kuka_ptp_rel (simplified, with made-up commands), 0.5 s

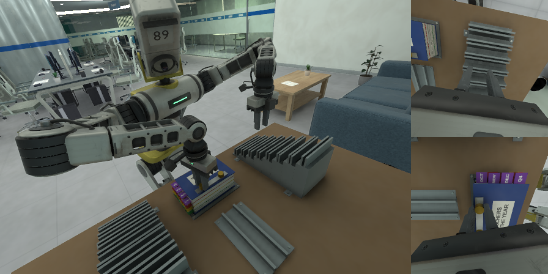R joints 115 47 -114 127 -79 76 165, 339 -160 100, 0 1 -100, -100 0 0, 20. L joints 120 41 -106 112 -68 86 -130, 387 147 182, -1 0 -100, 29 96 0, 32. Torso joints 336. Base. Camera 657 -436 544, -59 60 -54, 75 65 -11

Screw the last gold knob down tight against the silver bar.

R: PTP_REL {A1 -0.02, A2 0.02, A3 0.01, A4 0.02, A5 -0.04, A6 0.00, A7 0.19}
R: GRIP(32.4)
